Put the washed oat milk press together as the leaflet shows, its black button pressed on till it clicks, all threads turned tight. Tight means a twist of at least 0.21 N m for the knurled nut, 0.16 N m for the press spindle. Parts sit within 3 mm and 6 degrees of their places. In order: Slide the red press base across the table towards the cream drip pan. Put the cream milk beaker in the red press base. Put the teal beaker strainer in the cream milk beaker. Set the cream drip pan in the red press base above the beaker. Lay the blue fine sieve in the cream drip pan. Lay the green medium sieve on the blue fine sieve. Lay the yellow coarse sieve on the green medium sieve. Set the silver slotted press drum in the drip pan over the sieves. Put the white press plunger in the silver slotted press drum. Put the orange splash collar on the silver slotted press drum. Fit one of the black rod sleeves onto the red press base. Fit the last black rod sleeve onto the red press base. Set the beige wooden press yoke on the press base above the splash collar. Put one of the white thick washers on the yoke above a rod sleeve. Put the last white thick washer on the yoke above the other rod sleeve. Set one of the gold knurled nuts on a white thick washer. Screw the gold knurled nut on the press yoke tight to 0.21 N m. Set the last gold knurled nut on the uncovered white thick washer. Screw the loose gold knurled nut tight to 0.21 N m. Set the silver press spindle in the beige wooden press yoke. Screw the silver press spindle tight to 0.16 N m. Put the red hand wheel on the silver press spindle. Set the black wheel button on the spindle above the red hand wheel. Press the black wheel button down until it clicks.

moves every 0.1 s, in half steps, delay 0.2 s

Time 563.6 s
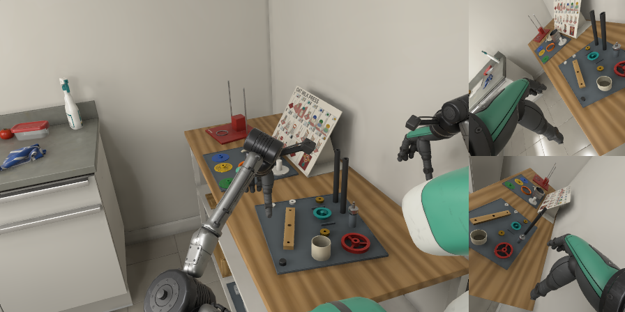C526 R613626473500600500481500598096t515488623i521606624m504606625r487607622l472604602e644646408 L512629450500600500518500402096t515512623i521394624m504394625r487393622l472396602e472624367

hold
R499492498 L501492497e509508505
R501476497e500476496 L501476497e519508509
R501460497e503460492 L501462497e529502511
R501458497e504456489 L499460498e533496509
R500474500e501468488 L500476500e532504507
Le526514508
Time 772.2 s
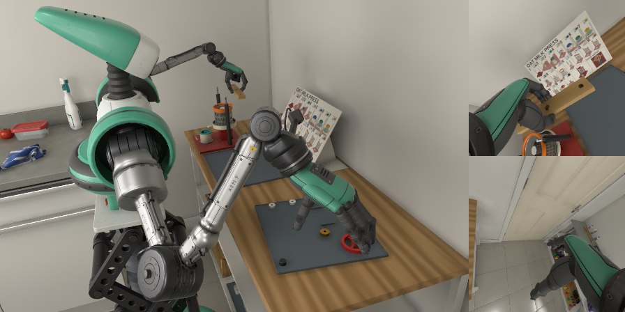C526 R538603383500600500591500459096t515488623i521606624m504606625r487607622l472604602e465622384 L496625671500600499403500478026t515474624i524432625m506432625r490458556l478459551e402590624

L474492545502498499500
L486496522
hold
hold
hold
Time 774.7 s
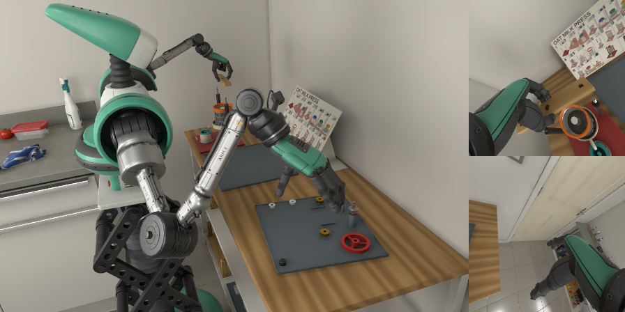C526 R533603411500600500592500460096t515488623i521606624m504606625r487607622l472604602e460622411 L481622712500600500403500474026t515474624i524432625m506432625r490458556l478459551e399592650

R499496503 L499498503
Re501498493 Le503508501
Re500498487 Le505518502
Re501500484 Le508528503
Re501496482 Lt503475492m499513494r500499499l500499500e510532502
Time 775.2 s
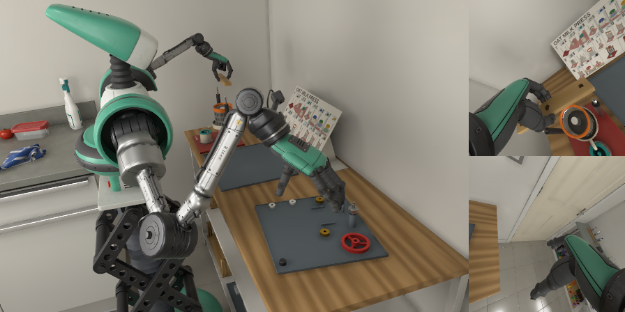C526 R533603411500600500591500460096t515488623i521606624m504606625r487607622l472604602e460622410 L481622712500600500403500474026t515474624i524432625m506432625r490458556l478459551e399592650

Re501496482 L499496498e512534503
Re501498484 Le514536502
Re502498486 L499498498e517536503
R499498498e503500488 Le517534503
Re502500490 L500500500e514528502
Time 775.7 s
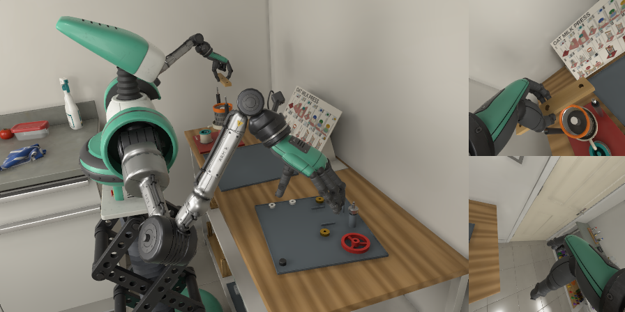C526 R533603411500600500592500460096t515488623i521606624m504606625r487607622l472604602e461621406 L481622711500600500403500474026t515474624i524433625m506433624r490457556l478458551e402601651

R499500498e501500493 Le512520501
R500500500
hold
hold
R499500498
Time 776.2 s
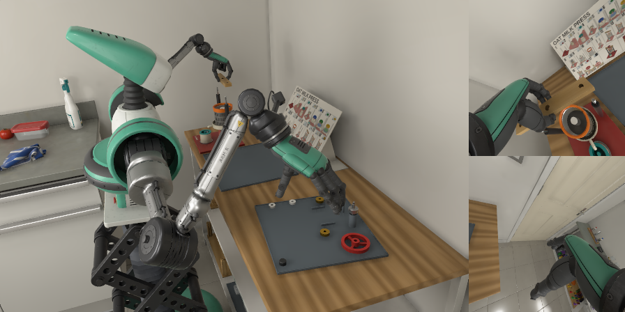C526 R533603411500600500592500460096t515488623i521606624m504606625r487607622l472604602e461621404 L481622711500600500404500474026t515474624i524433625m506433624r490457556l478458551e405607652

hold
hold
L498504496
L495510494
L496520495
L497526499
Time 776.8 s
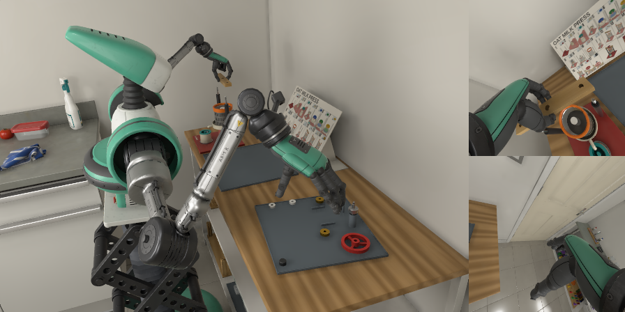C526 R533603411500600500592500460096t515488623i521606624m504606625r487607622l472604602e461621404 L481622711500600500403500474026t515474624i524433625m506433624r490457556l478458551e404607651

L500524500t502475492m500512496
L500516500
L500508500
L500502500500498500500
hold
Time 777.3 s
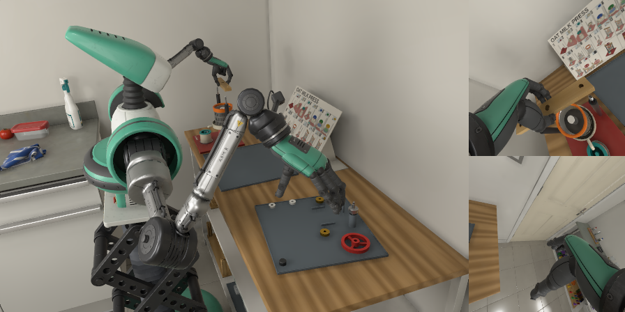C526 R533603411500600500592500460096t515488623i521606624m504606625r487607622l472604602e461621404 L480628711500600500403500474026t515474624i524433625m506433624r490457556l478458551e400606651

hold
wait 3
R500500500 L495502498
L492504497502500499500
L491506495
L493506494502500499500
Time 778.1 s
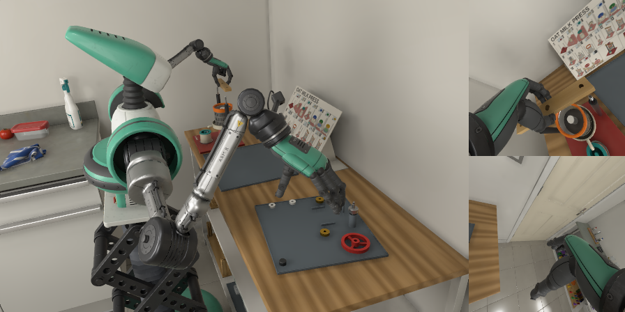C526 R533603411500600500592500460096t515488623i521606624m504606625r487607622l472604602e461621404 L480628711500600500404500473026t515474624i524433625m507432624r490457556l478458551e399606651

L493508494502500499500
L492508497
L494508496502500499500
L497506497
L497508499
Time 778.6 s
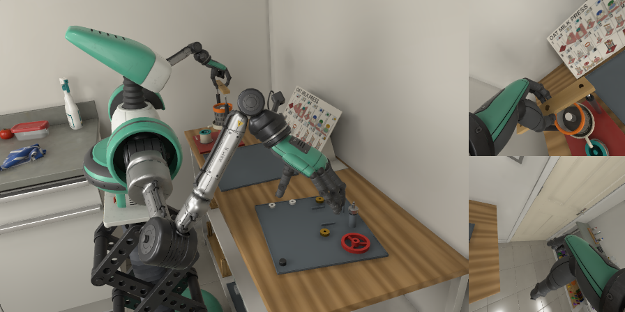C526 R533603411500600500592500460096t515488623i521606624m504606625r487607622l472604602e461621404 L478630710501600501404501473026t515474624i524433625m507433624r490457556l478458551e394603650

L497508499
L499508498
L500508500
L500508500
L498508501
